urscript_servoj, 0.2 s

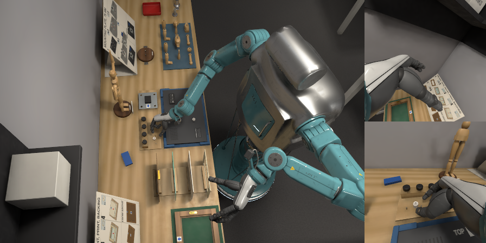R joints 21 29 -46 85 -13 -50 118, 528 -211 44, 42 40 -81, 68 -73 0, 16, tips 16 25 125, 15 69 126, 6 44 74. L joints -16 120 45 125 65 -72 156, 510 310 609, 79 -37 -49, -37 -92 11, 96, tips 15 12 123, 21 -106 124, 4 -106 125. Torso joints 391. Base. Camera 705 472 1591, -19 -40 -90, -92 38 3
servoj([0.3595, 0.5086, -0.8062, 1.4903, -0.2304, -0.8653, 2.0589]) # right
rq_move(213) # right
set_thumb([0.016, 0.025, 0.125]) # right
set_index([0.015, 0.069, 0.126]) # right
set_middle([0.006, 0.044, 0.074]) # right
servoj([-0.2771, 2.0953, 0.7920, 2.1789, 1.1295, -1.2509, 2.7186]) # left
rq_move(0) # left
set_thumb([0.015, 0.012, 0.123]) # left
set_index([0.021, -0.106, 0.124]) # left
set_middle([0.004, -0.106, 0.125]) # left
set_torso([0.391])
set_base([0.000, 0.000, 0.0000])

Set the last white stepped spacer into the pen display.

servoj([0.3924, 0.4438, -0.8108, 1.3721, -0.2614, -0.8153, 2.0669]) # right
rq_move(212) # right
set_index([0.015, 0.068, 0.126]) # right
set_middle([0.006, 0.044, 0.073]) # right
servoj([-0.2765, 2.0951, 0.7922, 2.1798, 1.1296, -1.2514, 2.7186]) # left
